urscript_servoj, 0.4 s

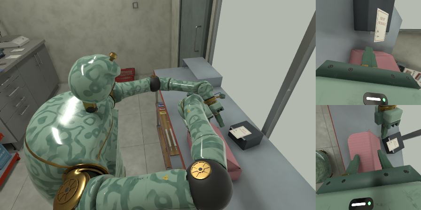R joints 125 20 -101 106 -114 64 -20, 525 49 201, 42 42 -80, 88 0 47, 53. L joints 90 34 -76 70 -96 66 15, 681 129 92, 30 -62 -73, -1 -76 65, 0. Torso joints 246. Base. Camera 265 -480 722, 11 80 -59, 99 -16 -4
servoj([2.1890, 0.3427, -1.7635, 1.8539, -1.9814, 1.1109, -0.3494]) # right
rq_move(131) # right
servoj([1.5656, 0.6021, -1.3255, 1.2227, -1.6676, 1.1495, 0.2659]) # left
rq_move(255) # left
set_torso([0.246])
set_base([0.000, 0.000, 0.0000])

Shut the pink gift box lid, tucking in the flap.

servoj([2.1885, 0.3425, -1.7653, 1.8536, -1.9847, 1.1099, -0.3492]) # right
rq_move(132) # right
servoj([1.5563, 0.5726, -1.3677, 1.2857, -1.7532, 1.0992, 0.4196]) # left
